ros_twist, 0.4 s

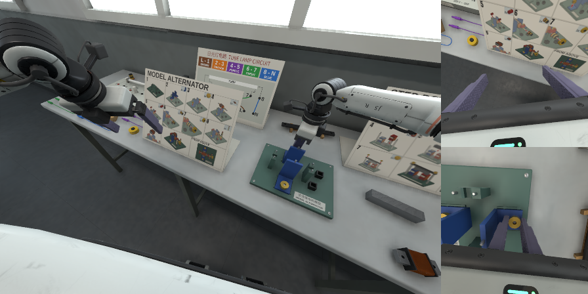R 574 -188 39, 0 0 -100, 93 -35 0, 26. L 429 342 192, 41 7 -91, 18 -98 0, 128. Base. Head 12 48. Camera 146 16 494, 65 14 -75, 21 -98 0

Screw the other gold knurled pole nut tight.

right_twist: {linear: {x: 0.001, y: 0.001, z: 0.000}, angular: {x: 0.02, y: 0.01, z: -1.92}}
right_gripper: {position: 0.000}
left_twist: {linear: {x: 0.000, y: 0.000, z: 0.000}, angular: {x: 0.00, y: 0.00, z: 0.00}}
left_gripper: {position: 0.128}
cmd_vel: {linear: {x: 0.000, y: 0.000}, angular: {z: 0.000}}
head: {pan: 0.00, tilt: 0.00}
